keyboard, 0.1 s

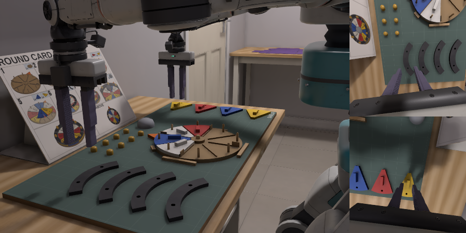R 3 298 1261, 0 100 0, -90 0 44, 30. L -204 247 666, 1 100 1, 94 0 -35, 43. Base. Camera 359, -1 29 96, 100 2 0

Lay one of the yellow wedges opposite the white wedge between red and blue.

L> a1 f3 s1 e1
